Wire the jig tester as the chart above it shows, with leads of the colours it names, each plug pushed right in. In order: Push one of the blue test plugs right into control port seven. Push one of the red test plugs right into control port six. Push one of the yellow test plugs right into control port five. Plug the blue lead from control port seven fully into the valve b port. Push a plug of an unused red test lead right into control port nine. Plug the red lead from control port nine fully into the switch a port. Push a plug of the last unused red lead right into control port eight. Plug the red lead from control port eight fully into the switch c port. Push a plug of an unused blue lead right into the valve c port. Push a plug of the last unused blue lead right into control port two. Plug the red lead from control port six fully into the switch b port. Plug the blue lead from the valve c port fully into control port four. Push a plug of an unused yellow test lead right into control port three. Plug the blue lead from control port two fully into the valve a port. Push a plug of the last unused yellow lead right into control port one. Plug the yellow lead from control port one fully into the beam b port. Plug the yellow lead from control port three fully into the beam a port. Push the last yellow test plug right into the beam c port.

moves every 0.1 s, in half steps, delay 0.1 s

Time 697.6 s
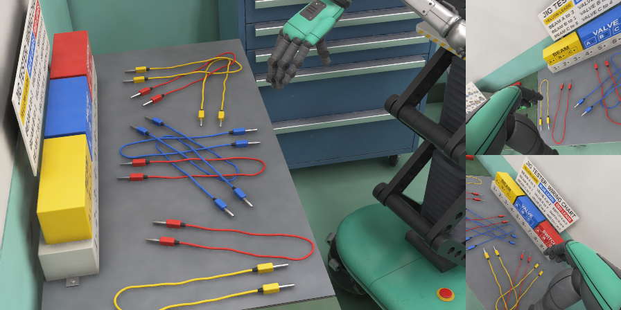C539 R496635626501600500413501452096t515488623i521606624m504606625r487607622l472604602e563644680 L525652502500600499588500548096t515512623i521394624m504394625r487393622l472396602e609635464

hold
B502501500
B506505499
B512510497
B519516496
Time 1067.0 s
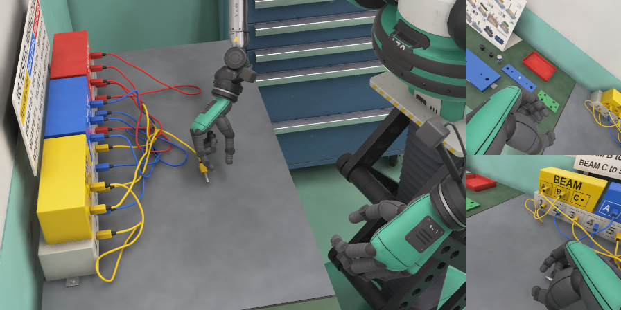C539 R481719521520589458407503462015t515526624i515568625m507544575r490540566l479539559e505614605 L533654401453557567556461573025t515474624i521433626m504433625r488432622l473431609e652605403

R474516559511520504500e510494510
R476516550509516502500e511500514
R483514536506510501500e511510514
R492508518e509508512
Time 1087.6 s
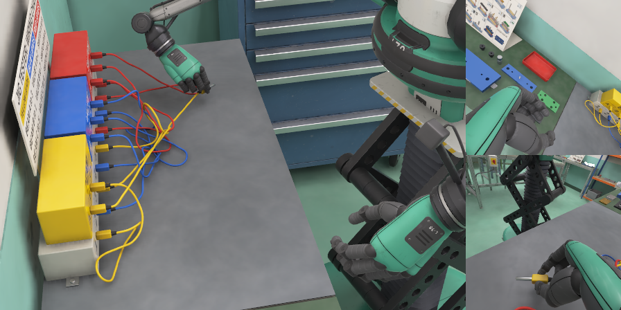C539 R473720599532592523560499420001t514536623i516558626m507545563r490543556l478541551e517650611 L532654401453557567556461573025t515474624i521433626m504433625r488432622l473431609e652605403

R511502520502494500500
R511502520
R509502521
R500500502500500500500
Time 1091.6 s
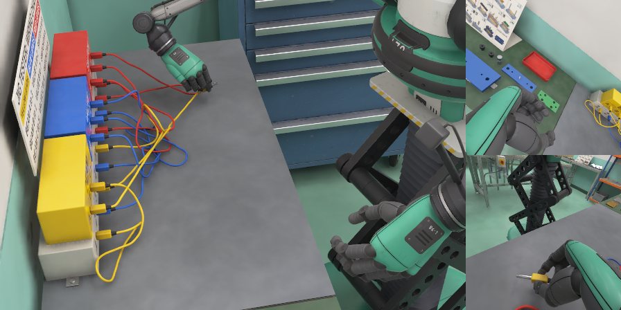C539 R474720600531592524563499423001t516535623i516558626m507545563r490543556l478541551e517650612 L532654401453557567556461573025t515474624i521433626m504433625r488432622l473431609e652605403

hold
hold
hold
hold
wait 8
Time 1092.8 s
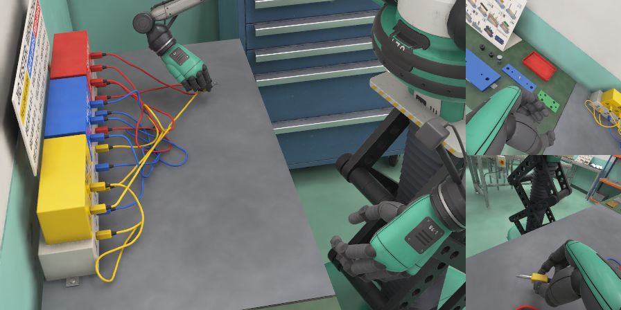C539 R474720600531592524563499423001t516535623i516558626m507545563r490543556l478541551e517650612 L532654401453557567556461573025t515474624i521433626m504433625r488432622l473431609e652605403

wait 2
R505502511
R506502517
R508500519
R508500519
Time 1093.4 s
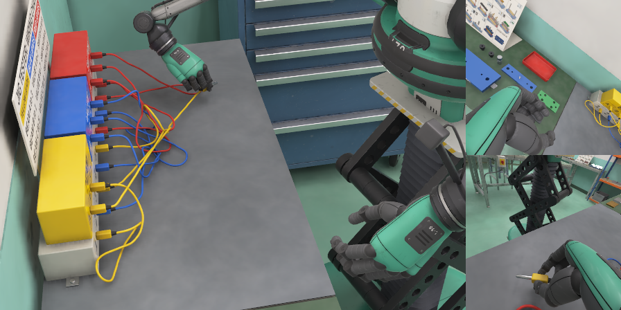C539 R474720601530592524563499423002t516535623i516558626m507545563r490543556l478541551e517650612 L532654401453557567556461573025t515474624i521433626m504433625r488432622l473431609e652605403

R509502521t506519493i505473487
R509502521
R509502521
R500500500500500500500
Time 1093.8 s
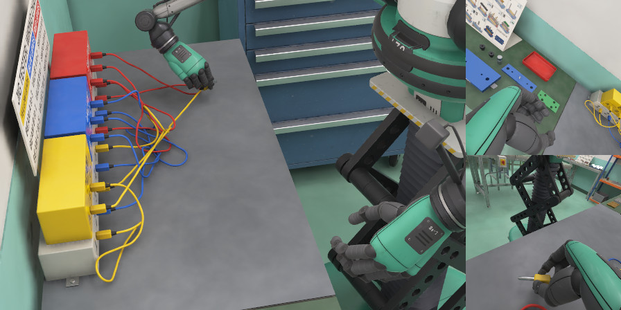C539 R475720603530592524563499423002t517535623i516558626m507545563r490543556l478541551e518649613 L532654401453557567556461573025t515474624i521433626m504433625r488432622l473431609e652605403

hold
hold
R502502508
hold
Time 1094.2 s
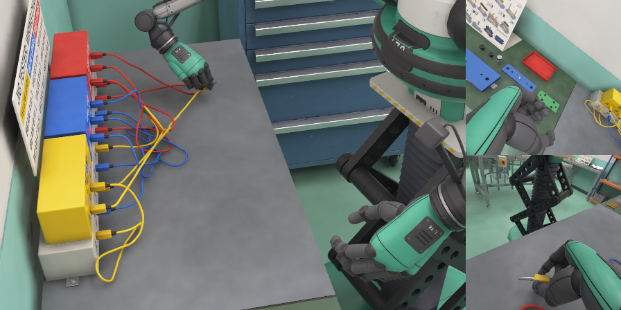C539 R475720602530592524564499423002t518535624i516558626m507545563r490543556l478541551e518649613 L532654401453557567556461573025t515474624i521433626m504433625r488432622l473431609e652606403

hold
Rt504519493
hold
hold
hold
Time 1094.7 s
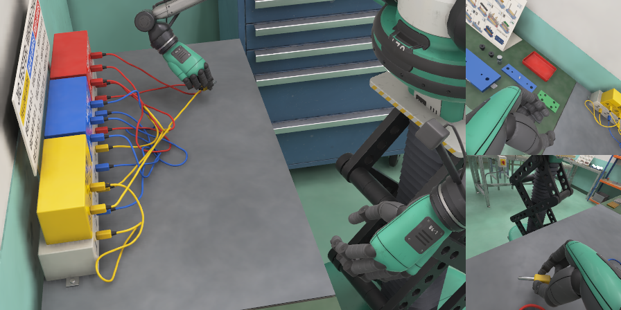C539 R474720602530592524564499423002t517535624i516558626m507545563r490543556l478541551e518649613 L532654401453557567556461573025t515474624i521433626m504433625r488432622l473431609e652605403

hold
hold
hold
hold
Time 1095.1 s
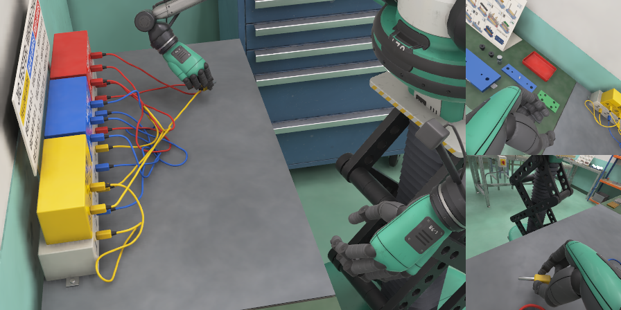C539 R474720602530592524564499423002t517535624i516558626m507545563r490543556l478541551e518649613 L532654401453557567556461573025t515474624i521433626m504433625r488432622l473431609e652605403

hold
hold
hold
Rt504519493i506472486
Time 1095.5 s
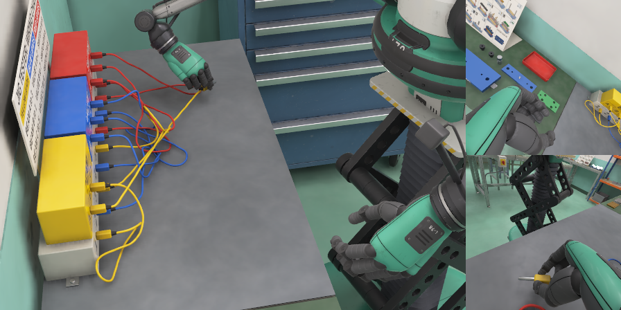C539 R474720602530592524564499423002t517535624i516558626m507545563r490543556l478541551e518649613 L532654401453557567556461573025t515474624i521433626m504433625r488432622l473431609e652605403

hold
hold
hold
hold
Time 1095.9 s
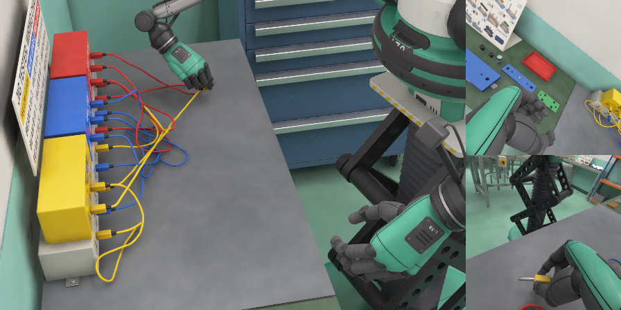C539 R474720602530592524564499423002t516534624i516558625m507545563r490543556l478541551e518649613 L532654401453557567556461573025t515474624i521433626m504433625r488432622l473431609e652605403

hold
hold
hold
hold
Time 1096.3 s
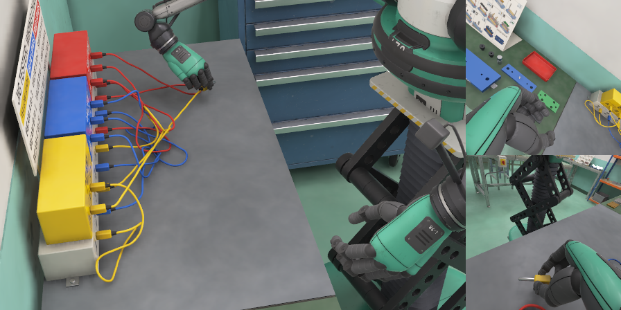C539 R474720602530592524564499423002t516534624i516558625m507545563r490543556l478541551e518649613 L532654401453557567556461573025t515474624i521433626m504433625r488432622l473431609e652605403

hold
hold
hold
hold
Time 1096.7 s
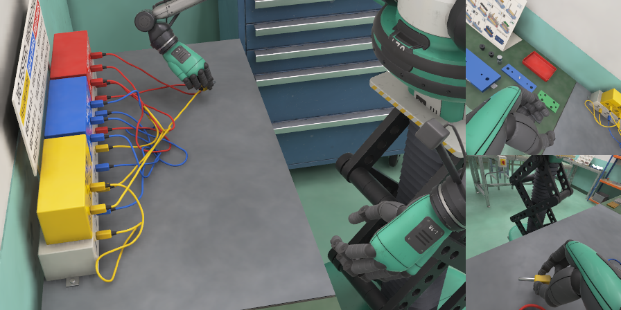C539 R474720602530592524564499423002t516534624i516557625m507545563r490543556l478541551e518649613 L532654401453557567556461573025t515474624i521433626m504433625r488432622l473431609e652605403

hold
hold
hold
hold
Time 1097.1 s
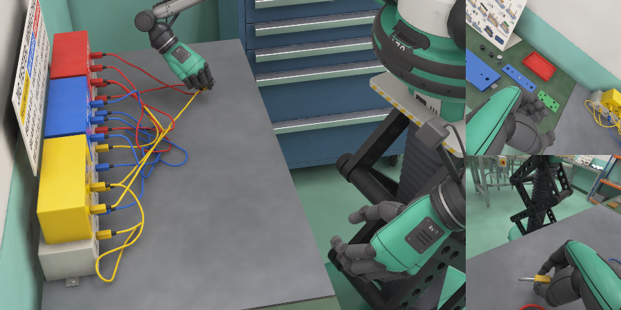C539 R474720602530592524564499423002t516534624i516557625m507545563r490543556l478541551e518649613 L532654401453557567556461573025t515474624i521433626m504433625r488432622l473431609e652605403

hold
hold
hold
hold
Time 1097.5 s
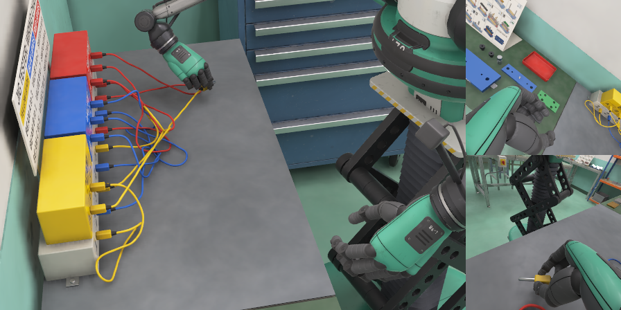C539 R474720602530592524564499423002t515534624i516557625m507545563r490543556l478541551e518649613 L532654401453557567556461573025t515474624i521433626m504433625r488432622l473431609e652605403

hold
hold
hold
hold
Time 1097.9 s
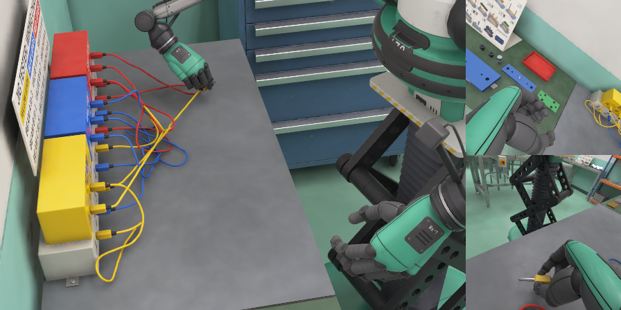C539 R474720602530592524564499423002t515534624i516557625m507545563r490543556l478541551e518649613 L532654401453557567556461573025t515474624i521433626m504433625r488432622l473431609e652605403

hold
hold
hold
hold
hold
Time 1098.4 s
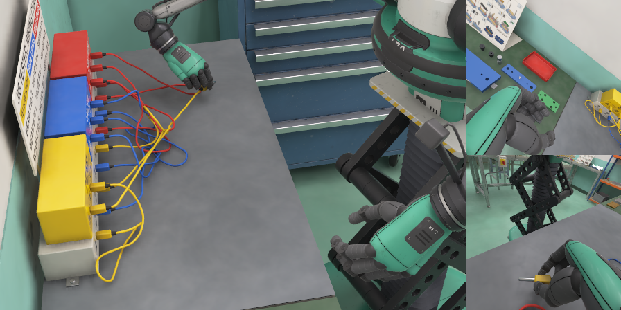C539 R474720602530592524564499423002t515534624i516557625m507545563r490543556l478541551e518649613 L532654401453557567556461573025t515474624i521433626m504433625r488432622l473431609e652605403

hold
hold
hold
R495502487502508498500
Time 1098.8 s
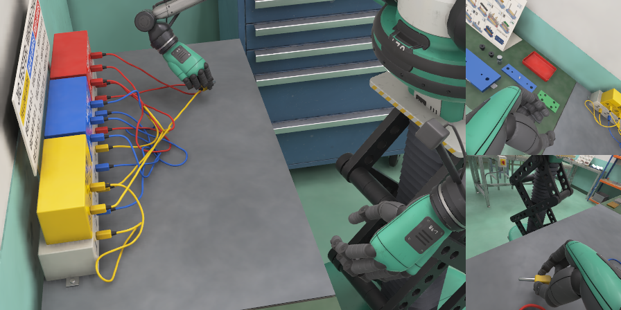C539 R474720602530592524564499423002t515534624i516557625m507545563r490543556l478541551e518649613 L532654401453557567556461573025t515474624i521433626m504433625r488432622l473431609e652605403

R485502469502516498500
R477502452502522500500
R473500444500524502500t503522492i505474488
R472500439500524502500
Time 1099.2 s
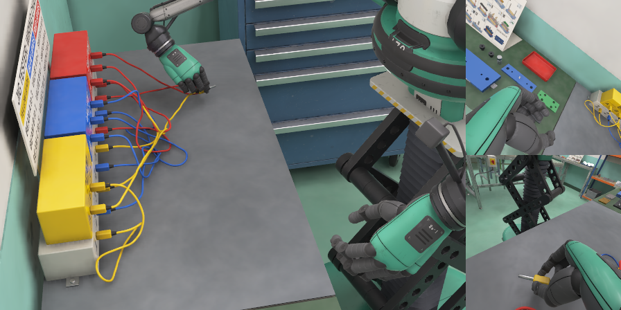C539 R472720597533592522556499417003t519533624i516555625m507545563r490543556l478541551e516651610 L532654402453557567556461573025t515474624i521433626m504433625r488432622l473431609e652606403

R472500439500524500500t499523491i505476488
R473500444500522500500
R477500454500520500500t497524491
R488500472
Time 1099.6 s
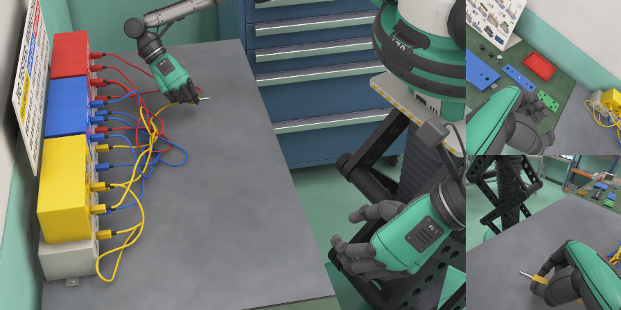C539 R467720585537592517542500409003t521532624i516554625m507545563r490543556l478541551e513654605 L532654402453557567556461573025t515474624i521433626m504433625r488432622l473431609e652605403

R496500491500504502500
hold
hold
R500500500498500500500t496524491
